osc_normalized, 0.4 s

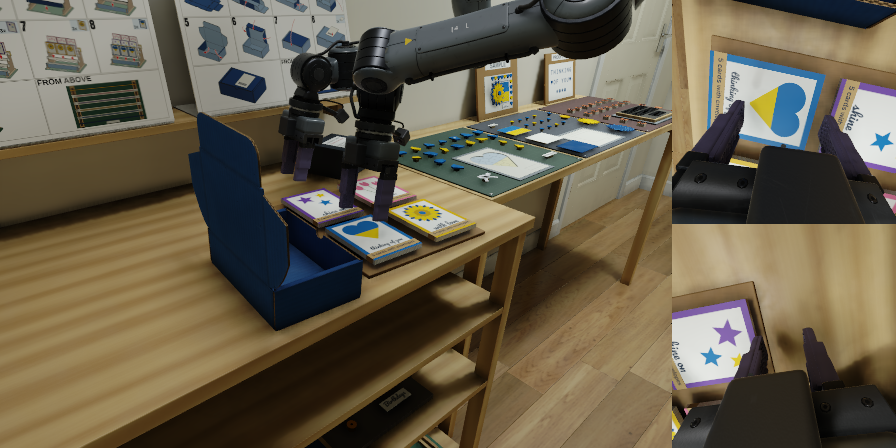R 360 -343 61, 20 -1 -98, -5 -100 0, 42. L 369 -110 65, 22 10 -97, -3 -99 -11, 84. Base. Camera 913 476 423, -57 -69 -44, -78 62 3

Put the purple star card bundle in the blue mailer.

[-0.003, -0.007, -0.096, 0.000, 0.000, 0.000, 0.12, 0.002, 0.001, -0.082, -0.012, 0.007, 0.013, -0.79, 0.000, 0.000, 0.000]
